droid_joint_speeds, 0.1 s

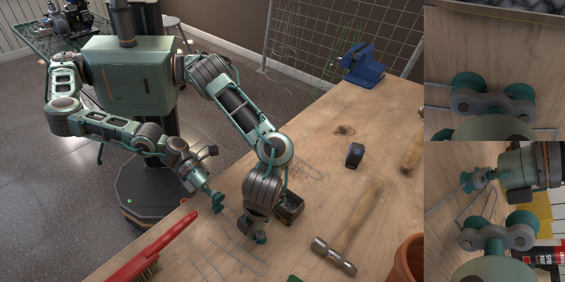R joints 95 -18 83 63 19 34 21, 617 336 50, 70 66 -26, 20 16 97, 40. L joints 119 8 -38 53 -58 -55 -25, 660 421 -11, 1 0 -100, 79 62 1, 40. Torso joints 505. Camera 976 326 614, -72 -2 -69, -2 100 0

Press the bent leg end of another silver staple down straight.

[-0.03, -0.05, 0.00, 0.01, 0.06, 0.22, 0.07, 0.00, 0.01, -0.01, -0.02, 0.03, 0.00, 0.02, -0.01, 0.00, 0.001]
